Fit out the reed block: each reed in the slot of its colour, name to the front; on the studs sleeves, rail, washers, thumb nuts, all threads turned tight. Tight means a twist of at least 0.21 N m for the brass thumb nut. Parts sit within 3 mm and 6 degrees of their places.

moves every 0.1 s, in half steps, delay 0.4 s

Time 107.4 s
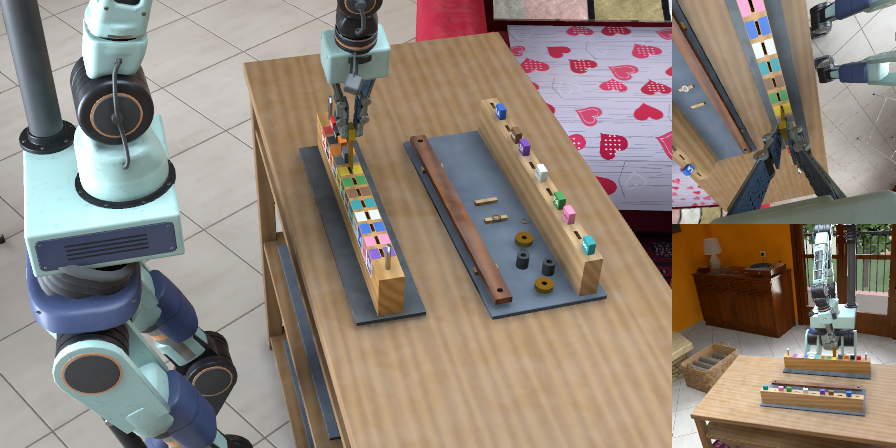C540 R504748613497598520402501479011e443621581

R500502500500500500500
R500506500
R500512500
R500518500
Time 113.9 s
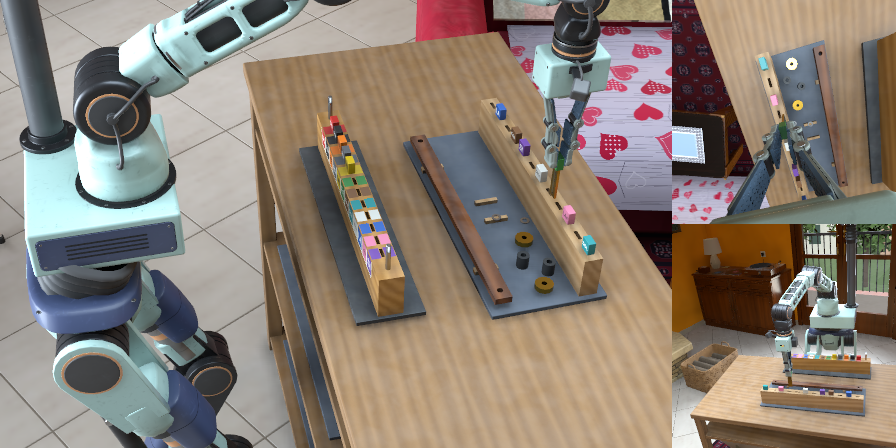C540 R580744591502600500403502477011e493658586

R394500521
R396500520
R396500520
R396500520501502504500
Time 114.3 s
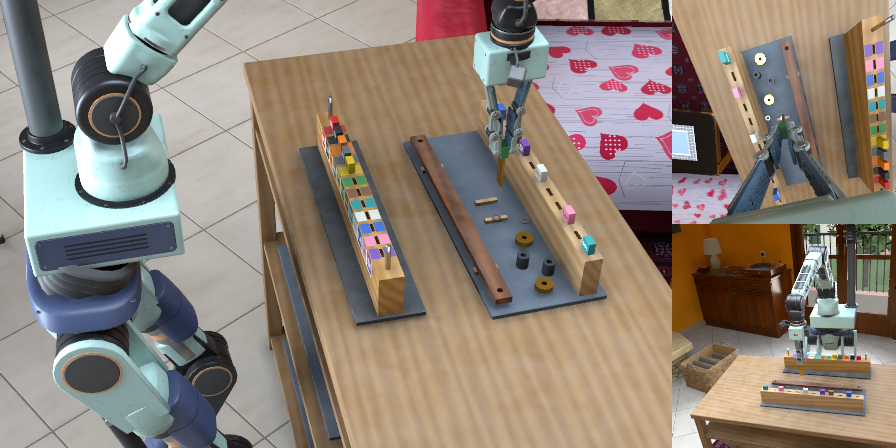C540 R557743596503600500403502477011e475639588

R394500523
R396502522
R398506522
R404510518
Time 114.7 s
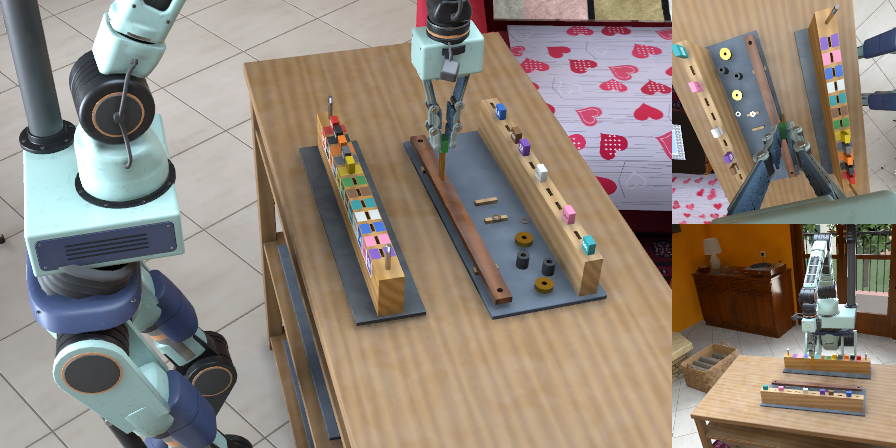C540 R534743600502600500402502478011e459628587

R423516515499502502500
R453522510
R479518505500500502500
R494506501
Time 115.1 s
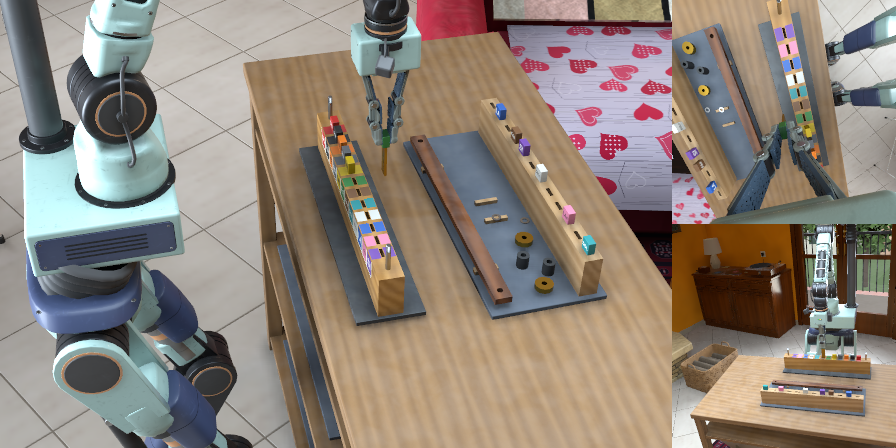C540 R515744604502600500402502478011e448623585

hold
hold
R500504500
R500508500
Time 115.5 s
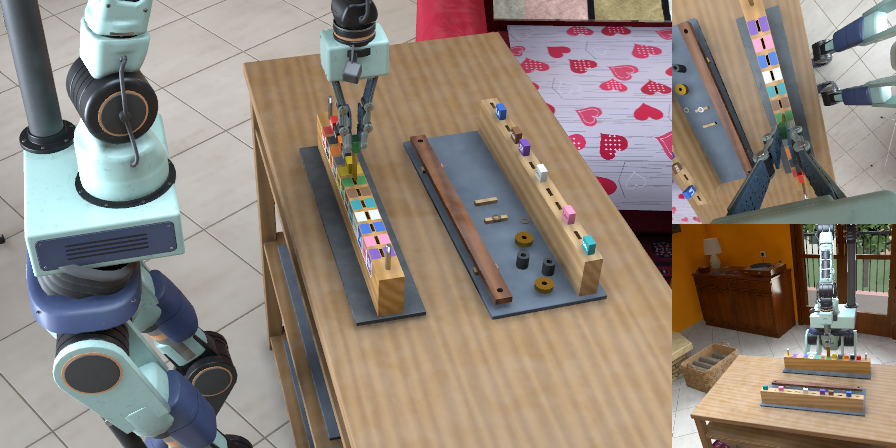C540 R505748606501600500402501479011e442621584

R500512500
R500518500
R500538500
R500556500
